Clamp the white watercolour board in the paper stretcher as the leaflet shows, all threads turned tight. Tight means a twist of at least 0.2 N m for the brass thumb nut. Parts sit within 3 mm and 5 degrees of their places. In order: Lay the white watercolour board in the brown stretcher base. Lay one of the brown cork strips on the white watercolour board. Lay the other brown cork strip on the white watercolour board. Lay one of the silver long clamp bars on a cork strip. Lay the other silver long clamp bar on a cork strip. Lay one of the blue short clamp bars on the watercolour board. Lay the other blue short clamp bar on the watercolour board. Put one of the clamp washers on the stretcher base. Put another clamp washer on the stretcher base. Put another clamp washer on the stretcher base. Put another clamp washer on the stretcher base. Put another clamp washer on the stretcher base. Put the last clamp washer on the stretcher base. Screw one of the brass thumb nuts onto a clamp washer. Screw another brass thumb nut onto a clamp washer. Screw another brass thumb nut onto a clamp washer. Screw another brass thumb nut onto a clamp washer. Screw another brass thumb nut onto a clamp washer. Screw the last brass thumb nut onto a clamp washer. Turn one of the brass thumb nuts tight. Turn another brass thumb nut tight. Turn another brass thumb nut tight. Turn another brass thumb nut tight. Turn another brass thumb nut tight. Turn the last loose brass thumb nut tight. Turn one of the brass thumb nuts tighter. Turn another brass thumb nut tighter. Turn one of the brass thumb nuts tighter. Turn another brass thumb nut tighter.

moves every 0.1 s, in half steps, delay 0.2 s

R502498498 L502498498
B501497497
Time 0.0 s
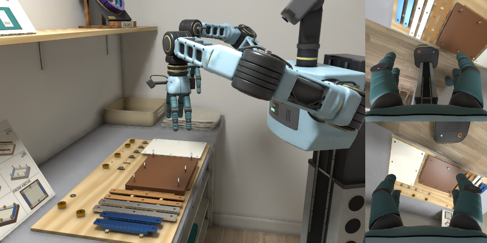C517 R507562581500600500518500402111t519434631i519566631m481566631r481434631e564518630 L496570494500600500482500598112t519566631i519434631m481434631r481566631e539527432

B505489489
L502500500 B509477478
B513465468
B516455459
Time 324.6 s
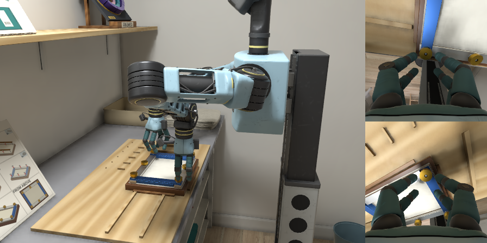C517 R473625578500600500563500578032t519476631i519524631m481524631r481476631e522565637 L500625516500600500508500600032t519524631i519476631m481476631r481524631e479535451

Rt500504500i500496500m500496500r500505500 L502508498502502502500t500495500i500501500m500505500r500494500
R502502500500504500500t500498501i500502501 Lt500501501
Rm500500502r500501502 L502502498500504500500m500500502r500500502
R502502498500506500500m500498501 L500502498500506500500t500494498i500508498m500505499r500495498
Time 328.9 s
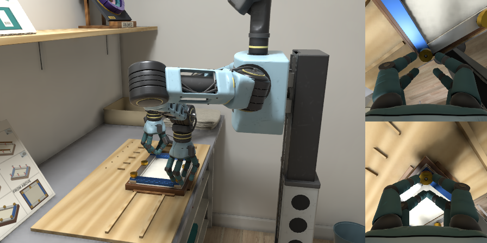C517 R471627577500600500586500550019t517483630i519518631m481506627r481496627e522567635 L499625513500600500571500570033t519524631i519475631m481477631r481523631e480535448

Ri496466481 L522482599500510500500e472494611
Ri496466481 L526494613500512500500
Ri496466481 L526500609502512500500
Ri496466481 L521514583502508500500
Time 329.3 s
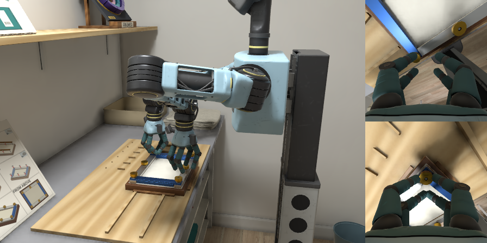C517 R471627577500600500586500550019t517482630i519518631m481506627r481496627e522567635 L501619524500600500574500567032t519524631i519476631m481476631r481524631e477532459

Ri495466481 L516526555502506500500
Ri495466481 L509526526
Ri495466481 L504518510
R502498498i495466480 L502510500
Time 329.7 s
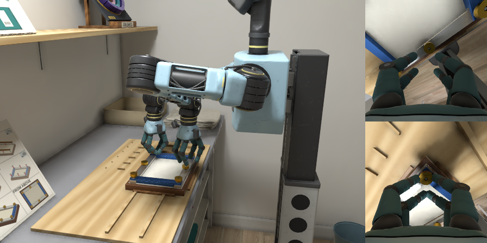C517 R471627577500600500586500550019t517482630i519518630m481506627r481496627e522567635 L504621540500600499578500563032t519524631i519476631m481476631r481524631e475535477

Ri495466480
Ri495466480
Ri495466480
Ri495466480
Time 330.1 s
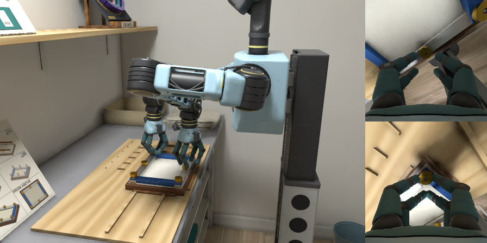C517 R471627577500600500586500550019t517482630i519518630m481506627r481496627e522567635 L505623541500600500578500562032t519524631i519476631m481476631r481524631e475536479

Ri494466480
Ri494466480
Ri494466480
Ri494466480
Ri494466480
Ri494466480
Ri494466480
Ri494466480 L502506496500498500500
Ri494466480 L502512496
Ri493466480 L502520496
Ri493466480 L502522498t500495500i500506500m500505500r500494500
Ri493466480 L502520498t500497500i500504499m500503499r500497499
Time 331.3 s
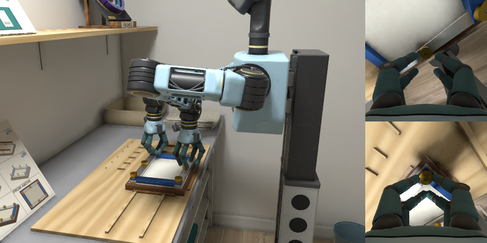C517 R471627577500600500586500550019t517482630i519518630m481506627r481496627e522567635 L505624541500600500578500563032t519524631i519476631m481476631r481524631e475537479

Ri493466480 L502514498t500491498i500515496m500514496r500486496
Ri493466480 L502508498500502500500t500496500i500505500m500504500r500496500
Ri493466480 L500502498500504500500t500502501i500498501m500502501
Ri493466480 L500502498500504500500m500500502r500500502
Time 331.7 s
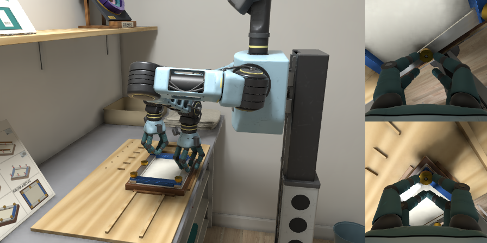C517 R471627577500600500587500550019t518482630i519517630m481506627r481496627e522567635 L505628541500600500577500563023t519520630i519481630m481480630r481519630e475539480

Ri493466480 L500500498500504500500m500502501r500498501
Ri493466480 L502500498500506500500m500504501r500497501
Ri493466480 Lt500490497i500515495m500512495r500488495
Ri493466480 L502500498500506500500t500495500i500505500m500502500r500498500
